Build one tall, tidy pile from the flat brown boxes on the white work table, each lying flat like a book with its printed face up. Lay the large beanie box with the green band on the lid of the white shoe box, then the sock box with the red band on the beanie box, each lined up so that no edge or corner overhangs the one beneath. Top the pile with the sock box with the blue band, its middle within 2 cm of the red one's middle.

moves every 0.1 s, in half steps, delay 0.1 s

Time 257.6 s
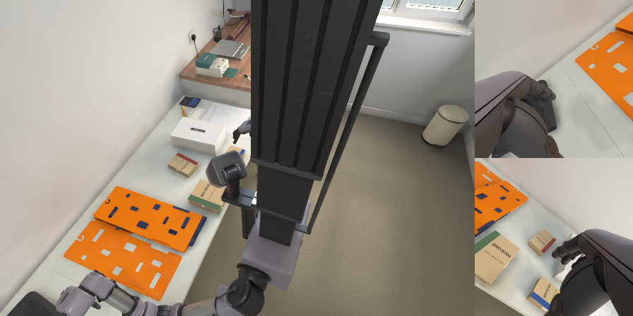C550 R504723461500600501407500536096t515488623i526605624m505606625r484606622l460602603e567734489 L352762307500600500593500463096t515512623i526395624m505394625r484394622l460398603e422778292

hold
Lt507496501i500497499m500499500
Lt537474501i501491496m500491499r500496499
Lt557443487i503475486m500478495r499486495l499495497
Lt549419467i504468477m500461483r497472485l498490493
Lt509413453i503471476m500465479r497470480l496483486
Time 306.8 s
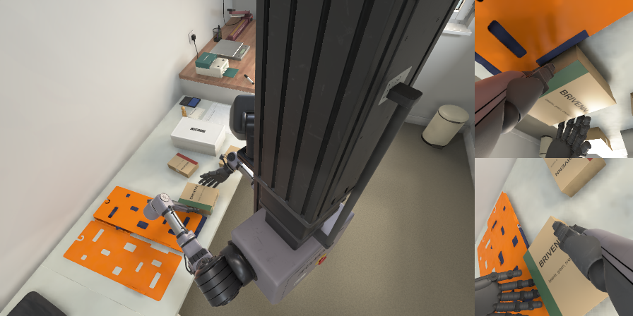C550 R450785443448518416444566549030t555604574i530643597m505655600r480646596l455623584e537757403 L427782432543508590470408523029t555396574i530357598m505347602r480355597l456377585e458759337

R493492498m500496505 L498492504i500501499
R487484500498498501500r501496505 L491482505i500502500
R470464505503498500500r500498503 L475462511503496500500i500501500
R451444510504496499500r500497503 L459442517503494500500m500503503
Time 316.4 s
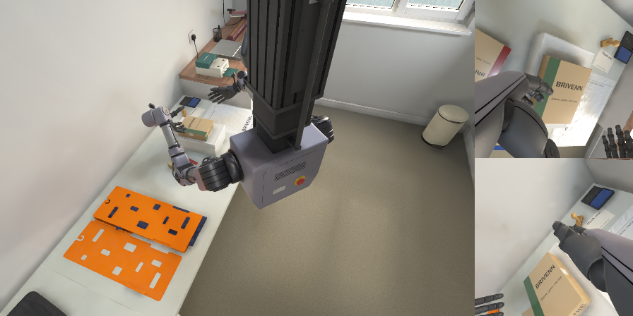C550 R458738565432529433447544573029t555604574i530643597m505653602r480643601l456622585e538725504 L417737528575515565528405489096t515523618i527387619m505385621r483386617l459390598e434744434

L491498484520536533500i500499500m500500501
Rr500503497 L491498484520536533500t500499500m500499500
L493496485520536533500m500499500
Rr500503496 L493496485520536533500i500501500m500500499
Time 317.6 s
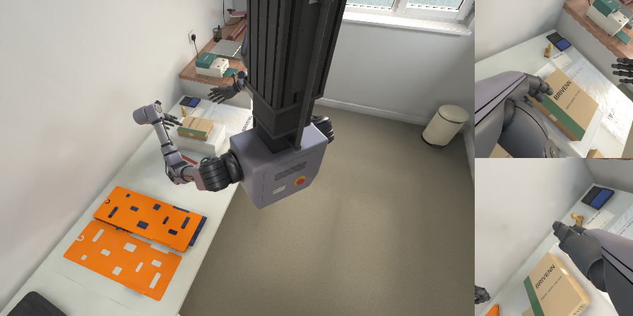C550 R458738565432529433447544573029t555604574i530643597m505653602r480645597l456622585e538725504 L413737516579560509542457420096t516520618i527387619m505385620r483386617l459390598e427740433

L497508484519538531500
L498524483517538533500
L498548483517540533500
L498568483516540531500
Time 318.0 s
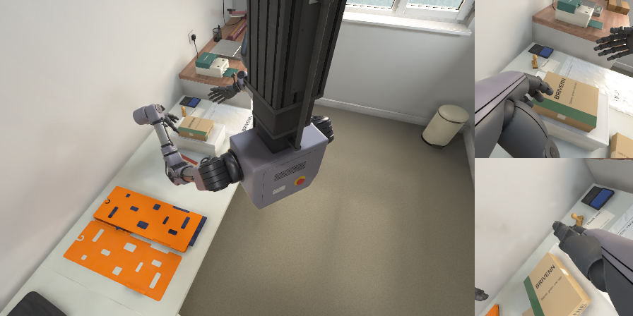C550 R458738565432529433447544573029t555604574i530643597m505653602r480645597l456622585e538725504 L412741512563577498524478406096t516520618i527387619m505385620r483386617l459390598e427740433

L499580480516540531500
L499584480516540531500
L499586480516540531500
L498586483516540531500
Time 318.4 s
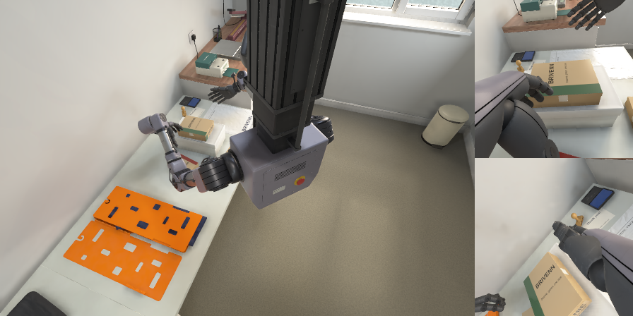C550 R458738565432529433447544573029t555604574i530643597m505653602r480645597l456622585e538725504 L411759507542591492497492400096t516520618i527387619m505385620r483386617l459390598e431746428

L500584482516542531500
L499584480516542531500
L499588480515542529500
L499582480513538528500
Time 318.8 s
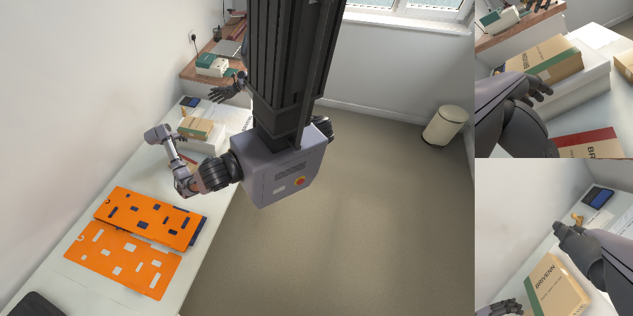C550 R458738565432529433447544573029t555604574i530643597m505653602r480645597l456622585e538725504 L409778503518598494468500405096t516520618i527387619m505385620r483386617l459390598e436753422

L498572483511532525500
L500556487508524519500
L500530494506514510500
L499512498
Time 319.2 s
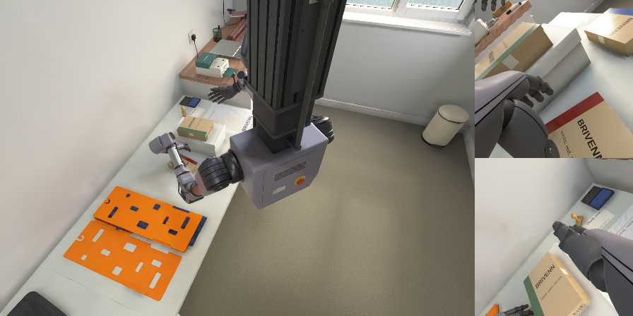C550 R458738565432529433447544573029t555604574i530643597m505653602r480645597l456622585e538725504 L409792500501600499448500415096t516520618i527387619m505385620r483386617l459390598e440757418

hold
hold
hold
L502502496
L503504492498502501500
